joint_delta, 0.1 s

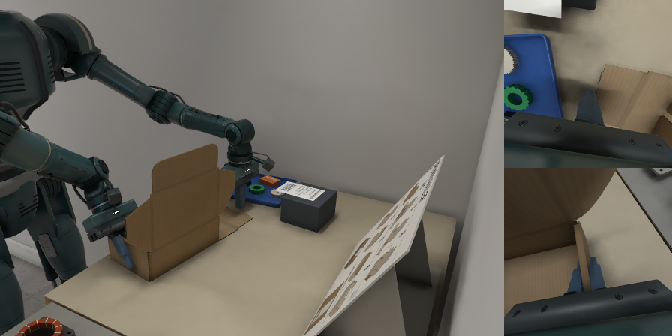R joints 82 23 -126 110 -147 79 -49, 444 -135 878, 57 -23 -79, -37 -93 0, 9. L joints 52 20 -49 58 46 -90 4, 573 213 872, 2 2 -100, -36 -93 -3, 0. Torso joints 490. Base. Camera 896 -819 1408, -25 89 -37, 96 28 3

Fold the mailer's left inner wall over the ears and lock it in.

R493497494491494497502496 L496491498479495518493501 B500500500
